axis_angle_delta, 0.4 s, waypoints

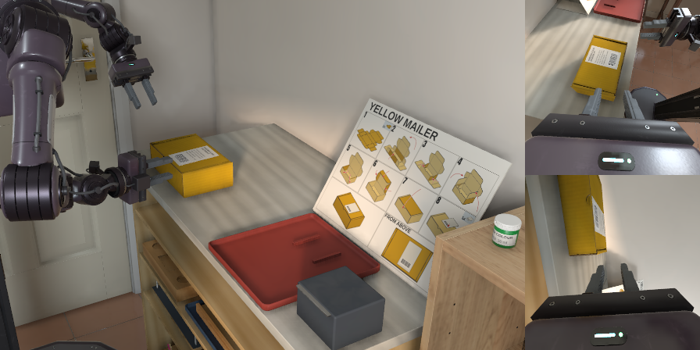R 337 -121 109, 96 26 -8, 8 2 100, 30. L 392 168 178, 13 -69 -71, -98 -18 0, 40. Base. Camera -124 -1415 748, 44 79 -44, 87 -49 0

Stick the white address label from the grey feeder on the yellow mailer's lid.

done
